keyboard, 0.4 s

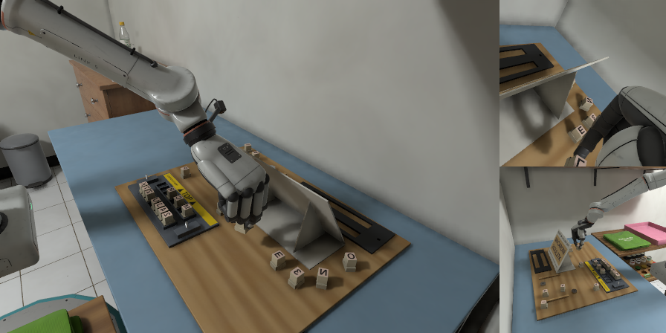R -13 417 504, 1 100 1, 84 0 -54, 5, tips 21 46 176, 23 83 178, 9 62 98, -14 57 87, -30 57 78. Base. Camera 511, 0 49 87, 100 0 0

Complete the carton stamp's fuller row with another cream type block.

> a61 r2 w36 e27 x5 middle 0 0 -5 ring 0 1 -4 little -1 1 -4
